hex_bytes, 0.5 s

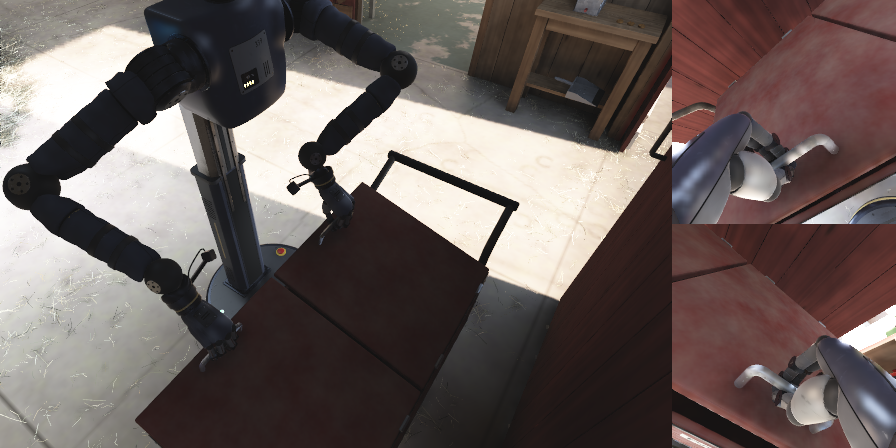R -246 916 457, 4 100 -3, 83 -5 -56, 0, tips 16 43 123, 20 50 124, 7 46 123, -12 45 121, -29 55 110. L -4 915 813, -11 99 8, -81 -14 57, 0, tips 14 -44 122, 20 -51 125, 5 -48 122, -12 -46 119, -27 -55 109. Camera 1858, 0 74 67, 100 0 0

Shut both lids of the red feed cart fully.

808711B4D88B7FC7F9FFF800800800800800800800800800800800800800800800805849B6B7AA8007F8FFF8008008007FB80D7F87FD8118038008008007FA7F37FF
